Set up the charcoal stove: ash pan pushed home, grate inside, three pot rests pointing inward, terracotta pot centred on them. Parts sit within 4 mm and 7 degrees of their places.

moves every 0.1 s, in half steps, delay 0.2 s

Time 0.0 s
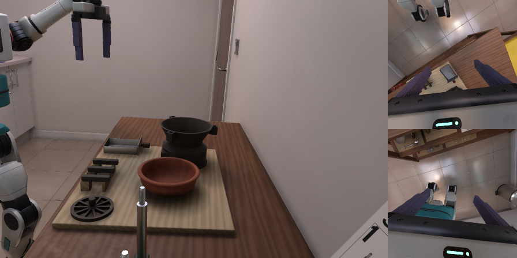C519 R347538465500600500462500408128e313484399 L419533518500600500538500592128e388478586

hold
B504500498
B514500492
B528500485
B541499478
B551499473
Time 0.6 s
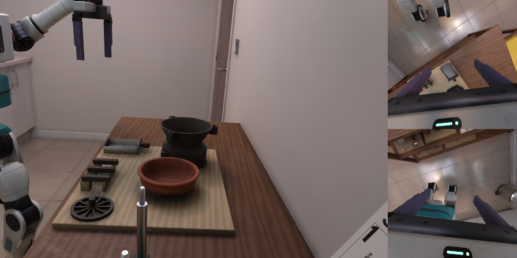C519 R350538462500600500459500409128e316484396 L424533513501600500541500591128e395478581

B557498470
L501500497 B560498468
B559498468
R499500498 B554499470
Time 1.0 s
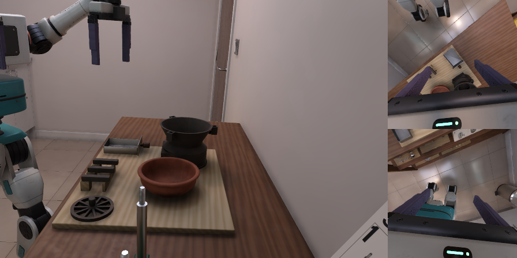C519 R365538448500600500452500412128e324484387 L443533494500600500547500588128e415478567

B546499475
B536499481
B523499487
L498498504 B510500494
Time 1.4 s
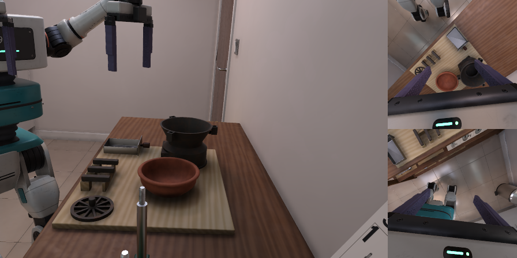C519 R380538432500600500445500416128e334484375 L462533471500600500555500584128e441478545

R498498504 L496498505
hold
hold
hold
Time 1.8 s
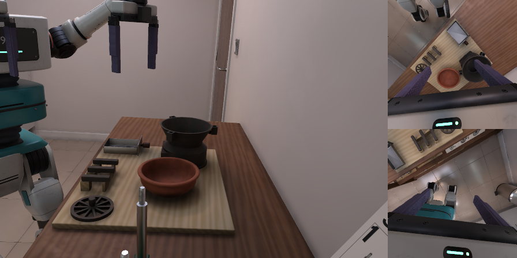C519 R382538429500600500444500417128e336484371 L464533467500600500556500583128e448478539

hold
hold
L500520507500500500460
L502544518500500500460
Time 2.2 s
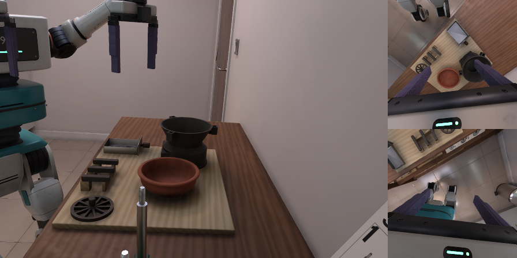C519 R382538429500600500444500417128e336484371 L464533467500600500556500583128e447478539

L506574534500494500460
L509594547501486502500e515536552
L510604556502472503460e513538553
L510604560502458503460e510540553
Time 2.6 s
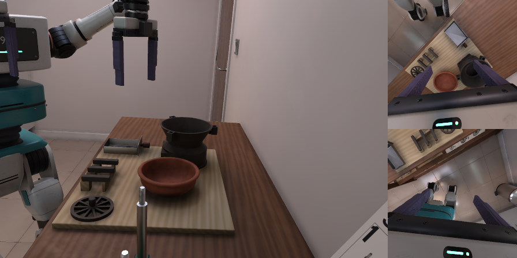C519 R382538429500600500444500417128e336484371 L465548474500600500552500585099e450484547

L511606557502450506460e508542550
L511606555502448506474e510554546
L512608545502452506500e513564539
L510606534500458504500e512564530
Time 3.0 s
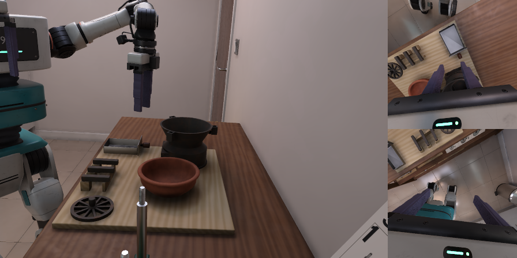C519 R382538429500600500444500417128e336484371 L468569485496600501523500597044e452491556

L507584522499474503500e509552518
L504554509500490500500e505532508
L502526503500498500500
hold
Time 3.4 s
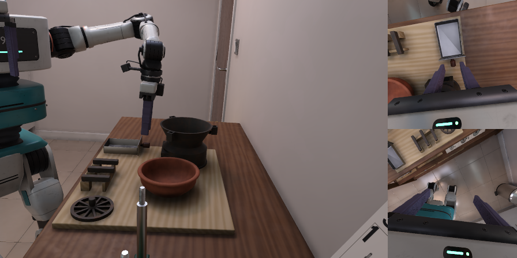C519 R382538429500600500444500417128e336485371 L469590492493600500497500600044e455505562

L500500500
hold
L500502500
L502516499
L502534499
L500544500
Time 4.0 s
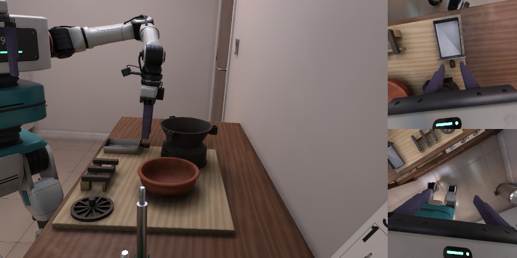C519 R382538429500600500444500417128e336485371 L469592492493600500498500600044e455506562

L500546500499500498500
L500538500
L500526500
L500512500
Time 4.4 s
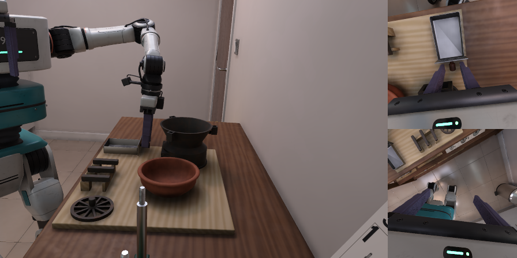C519 R382538429500600500444500417128e336485371 L470602492493600500497500600044e456510561

hold
L500500500
hold
L500500500500500500460
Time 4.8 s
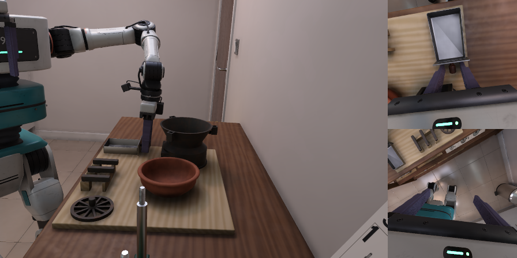C519 R382538429500600500444500417128e336485371 L470604492493600499498500600044e457511561

L500500500500500500460
L500500500500500500460
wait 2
L500500500500500500479
L500498500500498500500
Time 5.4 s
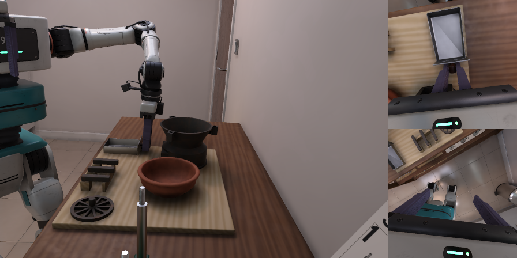C519 R382538429500600500444500417128e336485371 L470604492493600499497500600018e457511561

L500486500500486500500
L496472498500468500500e496486505
L490456495500444500500e492476510
L483448492501424502500e490476514
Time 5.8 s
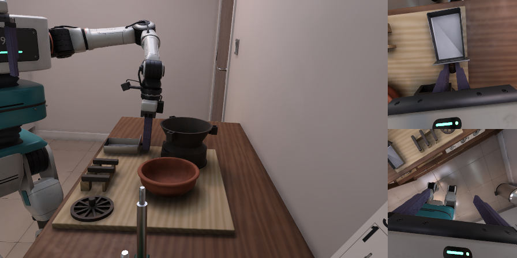C519 R382538429500600500444500417128e336485371 L470602492494600499489500599018e456510561

L476452489501414502500e490478511
L471460488501410502500e492480510
L465470487499410503500e493482507
L461478484498410501500e495488503
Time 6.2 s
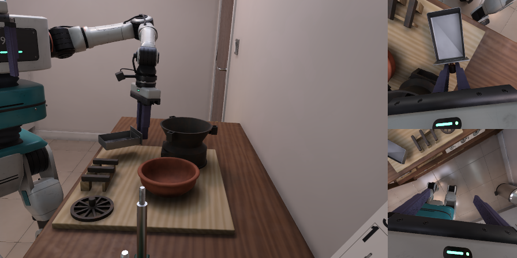C519 R382538429500600500444500417128e336484371 L464591489496600496430500571018e454504564

L461486484500408500500e500500500
L461490484498408501500
L460498485499408503500
L461502484499408503500
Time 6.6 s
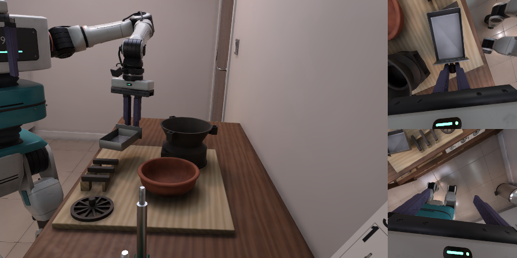C519 R382538429500600500444500417128e336484371 L457588487500600494402501518018e454503564

L463508483498408501500
L466516484498410501500e506484465
L469524485498410501500
L475528483498408501500
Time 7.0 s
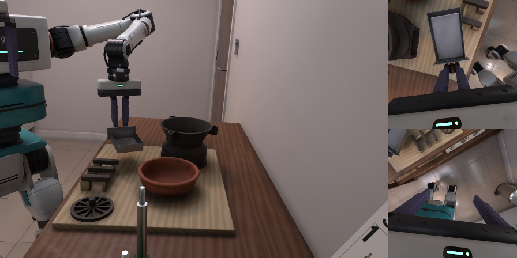C519 R382538429500600500444500417128e336484371 L448590483504600495418500443018e455500557

L486538485498410501500
L500542488500416500500e510506456
L507536493500434500500
L511526495499456498500
